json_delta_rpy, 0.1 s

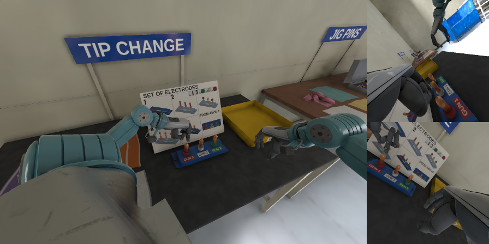R 546 137 157, 0 0 -100, 50 87 0, 35, tips 15 22 124, 21 71 125, 4 72 125. L 381 376 124, 29 -18 -94, -90 27 -33, 0, tips 21 -44 80, 17 -46 124, 6 -43 74. Base. Head 53 39. Camera 124 68 543, 47 62 -63, 80 -61 0

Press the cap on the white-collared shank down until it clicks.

{"left": {"position": {"x": 5.7, "y": -2.1, "z": 0.9}, "rotation": {"roll": 0.1, "pitch": 0.1, "yaw": 0.0}}}
